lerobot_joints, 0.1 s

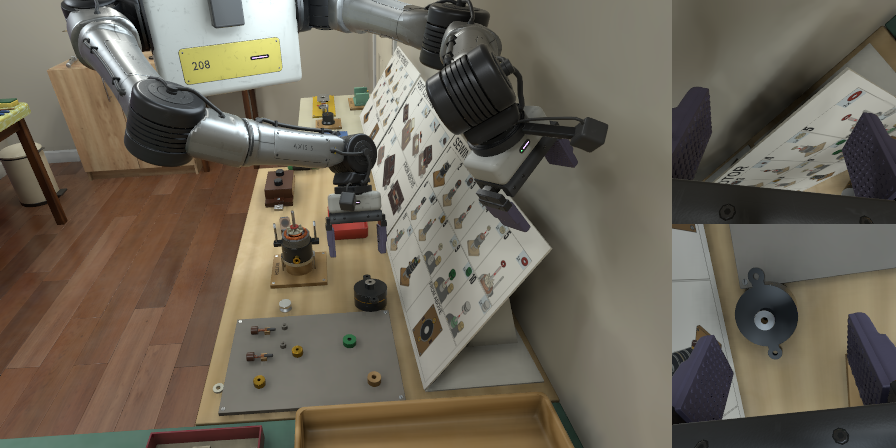R joints 76 -6 -113 88 53 -83 -56, 444 113 921, 41 -14 -90, -31 -95 1, 82. L joints 83 18 -82 56 46 -107 -139, 702 254 1131, 11 60 -79, 21 -79 -57, 94. Torso joints 522. Base. Camera 1088 -167 1415, -79 30 -53, 38 92 -5
{"right_j1.pos": 76.2, "right_j2.pos": -6.4, "right_j3.pos": -112.7, "right_j4.pos": 88.4, "right_j5.pos": 53.2, "right_j6.pos": -83.1, "right_j7.pos": -56.4, "right_grip.pos": 87, "left_j1.pos": 83.5, "left_j2.pos": 18.0, "left_j3.pos": -81.6, "left_j4.pos": 55.7, "left_j5.pos": 46.2, "left_j6.pos": -107.3, "left_j7.pos": -138.7, "left_grip.pos": 100, "t1.pos": 521.7, "forward.pos": 0.0, "left.pos": 0.0, "turn_left.pos": 0.0}

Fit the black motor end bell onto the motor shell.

{"right_j1.pos": 75.0, "right_j2.pos": -8.3, "right_j3.pos": -116.9, "right_j4.pos": 83.3, "right_j5.pos": 48.7, "right_j6.pos": -75.9, "right_j7.pos": -66.3, "right_grip.pos": 87, "left_j1.pos": 83.5, "left_j2.pos": 18.0, "left_j3.pos": -81.6, "left_j4.pos": 55.7, "left_j5.pos": 46.2, "left_j6.pos": -107.3, "left_j7.pos": -138.7, "left_grip.pos": 100, "t1.pos": 521.8, "forward.pos": -0.2, "left.pos": 0.1, "turn_left.pos": 0.0}
